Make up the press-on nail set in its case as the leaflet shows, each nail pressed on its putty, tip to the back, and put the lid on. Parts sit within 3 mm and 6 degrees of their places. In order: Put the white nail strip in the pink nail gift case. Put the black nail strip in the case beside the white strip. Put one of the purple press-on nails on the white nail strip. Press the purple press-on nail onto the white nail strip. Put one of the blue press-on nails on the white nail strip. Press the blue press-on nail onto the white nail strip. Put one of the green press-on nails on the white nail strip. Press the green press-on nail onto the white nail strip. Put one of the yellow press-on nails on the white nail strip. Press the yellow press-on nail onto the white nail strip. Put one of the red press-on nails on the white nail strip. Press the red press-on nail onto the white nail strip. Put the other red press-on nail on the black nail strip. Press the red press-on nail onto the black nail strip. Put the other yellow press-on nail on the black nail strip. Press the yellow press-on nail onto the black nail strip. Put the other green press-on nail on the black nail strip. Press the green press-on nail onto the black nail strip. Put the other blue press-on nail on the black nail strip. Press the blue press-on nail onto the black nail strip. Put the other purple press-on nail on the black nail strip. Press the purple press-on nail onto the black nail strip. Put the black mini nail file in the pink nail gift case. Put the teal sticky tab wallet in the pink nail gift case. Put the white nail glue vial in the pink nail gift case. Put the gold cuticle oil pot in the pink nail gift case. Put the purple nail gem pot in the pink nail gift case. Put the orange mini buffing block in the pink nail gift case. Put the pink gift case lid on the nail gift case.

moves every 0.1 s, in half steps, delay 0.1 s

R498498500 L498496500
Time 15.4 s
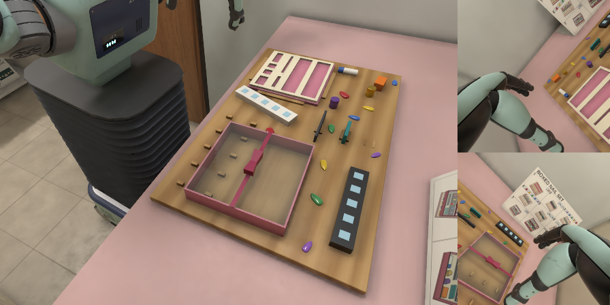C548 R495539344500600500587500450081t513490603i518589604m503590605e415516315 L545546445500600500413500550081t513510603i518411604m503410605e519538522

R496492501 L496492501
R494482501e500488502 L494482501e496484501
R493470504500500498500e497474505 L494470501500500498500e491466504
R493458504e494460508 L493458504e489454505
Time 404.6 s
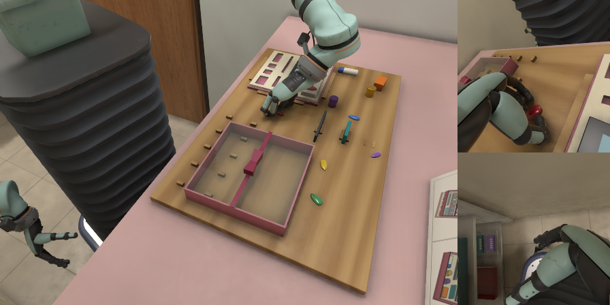C548 R398679326588547499457580458081t513490603i518589604m503590605e342575356 L529614383490598516581499558015t514480590i514441591m506463562e523544446

hold
Lt501495501i501504501
Li500504501
hold
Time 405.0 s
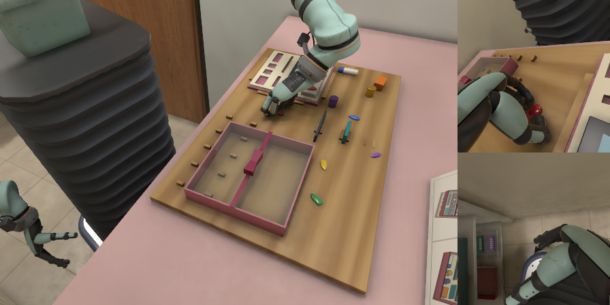C548 R398679326588547499457580458081t513490603i518589604m503590605e342575356 L529613383490598516581499558010t515477591i515444591m506463562e523544446

Lt500498500i500505500
hold
Lt500498500i501505500
Lt500498500i501504500
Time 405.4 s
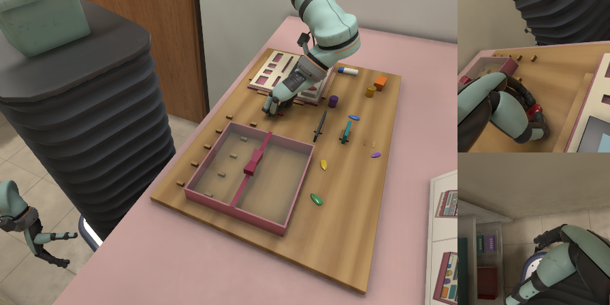C548 R398679326588547499457580458081t513490603i518589604m503590605e342575356 L529614383491598516581499558007t515475590i515449591m506463562e523544446

Li500502501
Lt500499499i500502499
Lt500495498i501505498m500500497
Lt500492497i501507496
Lt500493497
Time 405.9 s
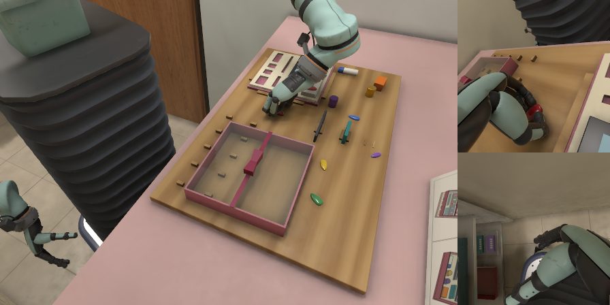C548 R398679326588547499457580458081t513490603i518589604m503590605e342575356 L529614383490598516581499558006t515475590i515449591m506463560e523544446

Lt500491497i501509496m500500497
hold
Lm500500497
hold
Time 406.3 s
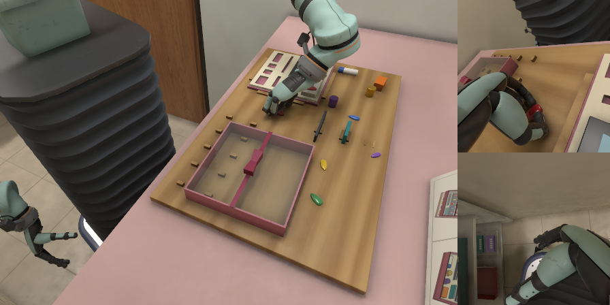C548 R398679326588547499457580458081t513490603i518589604m503590605e342575356 L529613383490598516581499558006t515475590i515449591m506463556e523544446

Lm500500497
hold
hold
Lm500499498
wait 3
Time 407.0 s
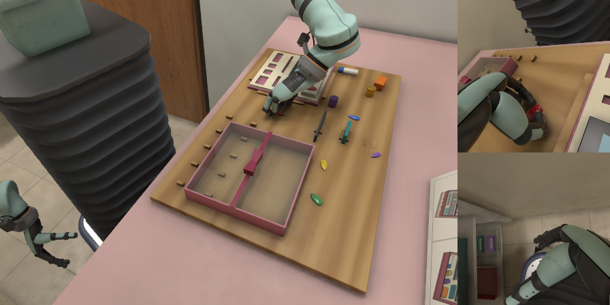C548 R398679326588547499457580458081t513490603i518589604m503590605e342575356 L529613383491598516581499558007t515475590i515449591m506462553e523544446

L500498500
L500496500
L498494500
L498494500
L500492500
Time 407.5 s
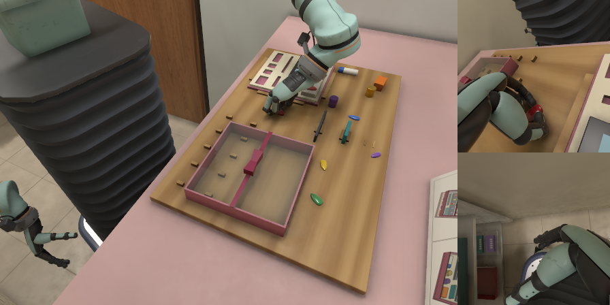C548 R398679326588547499457580458081t513490603i518589604m503590605e342575356 L529613383490598516581499558007t514475591i515450592m506462553e523544447

hold
L498496500
hold
hold
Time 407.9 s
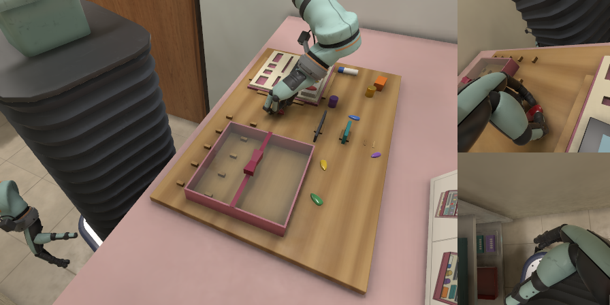C548 R398679326588547499457580458081t513490603i518589604m503590605e342575356 L529613383490598516581499558007t514475591i515450592m506462553e523544447

L500496502500498500500
L501496506
L500494508500498500500
L500494508500496500500
L502492510500496500500
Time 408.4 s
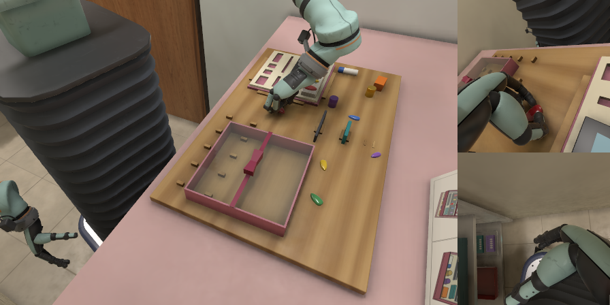C548 R398679326588547499457580458081t513490603i518589604m503590605e342575356 L529612384490598516580499560007t514475591i515450592m506462553e523543448

L503490512500496500500
L502488510500496500500
L502488508500496500500
L502486508
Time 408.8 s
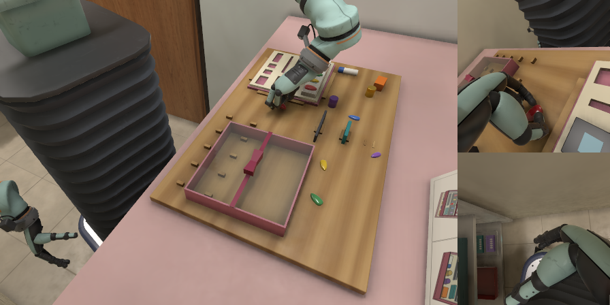C548 R398679326588547499457580458081t513490603i518589604m503590605e342575356 L530611386490598515578499562007t514475591i515450592m506462553e523542451

L502486510500498500500
L502486510
L502486508500498500500
hold
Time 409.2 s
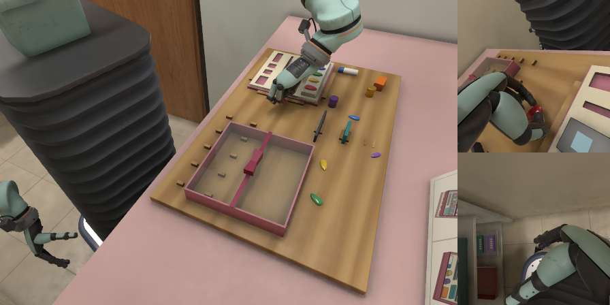C548 R398679326588547499457580458081t513490603i518589604m503590605e342575356 L531608388489598515577499563007t514475591i515450592m506462553e523540454

L500496502
hold
hold
L498496500
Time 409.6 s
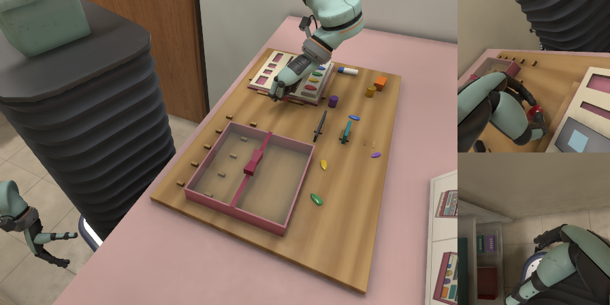C548 R398679326588547499457580458081t513490603i518589604m503590605e342575356 L531608389489598515577499564007t514475591i515450592m506462553e523540454

L501494504500498500500
L502492508t502491495
L502492508500496500500
L502492510
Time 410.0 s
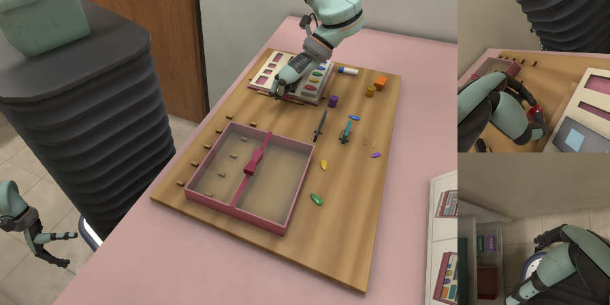C548 R398679326588547499457580458081t513490603i518589604m503590605e342575356 L532607390489598515576499566007t516475591i515450592m506462553e523539455

L503492512500496500500
L505494511500496500500
L505494511500496500500
L505496513500496500500
